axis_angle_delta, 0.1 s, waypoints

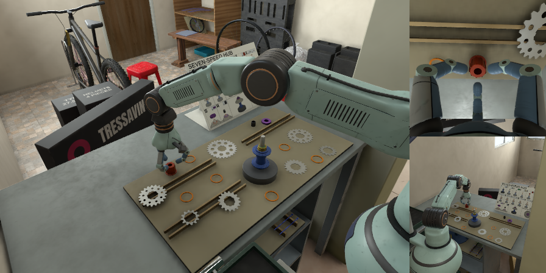R 643 233 868, 0 1 -100, 48 88 1, 40, tips 0 -28 133, 24 14 132, -24 14 133. Base. Camera -4 570 1490, 65 -50 -58, -63 -77 -4

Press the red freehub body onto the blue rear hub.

position: 0.0 0.0 -1.0; gripper: 4.0; thumb: 0.0 0.0 0.0; index: 0.0 0.1 0.0; middle: 0.0 0.0 0.0
base: 0.0 0.0 0.0
